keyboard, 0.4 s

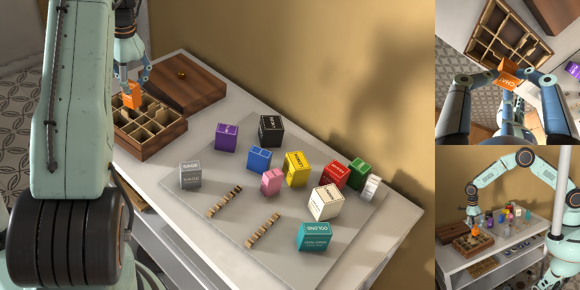R -197 654 870, 0 100 -1, 84 -1 -55, 34, tips 0 -25 146, 22 12 146, -22 13 146. Base. Camera 824, 4 71 71, 100 -5 0

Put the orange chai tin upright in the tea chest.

> a49 f14 w53 e6 x15
